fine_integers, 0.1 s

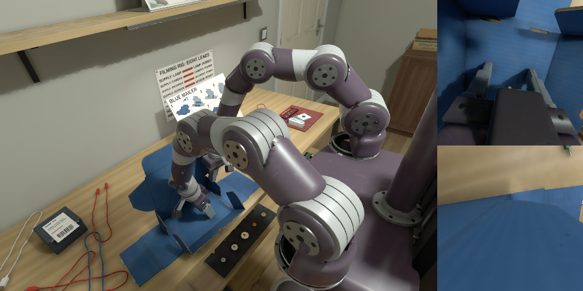R 495 -65 88, 22 6 -97, -21 -97 -11, 0. L 467 35 18, -7 -30 -95, -98 21 0, 65. Base. Camera 24 469 751, 50 -64 -58, -82 -56 -9
49457,-6496,8801,-30183,3341,-3212,0,46664,3501,1829,18091,-22484,2842,6538,0,0,0

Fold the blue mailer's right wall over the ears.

49866,-6554,8169,-30188,3346,-3285,0,46654,3621,2558,18031,-22461,2743,6573,16,17,3
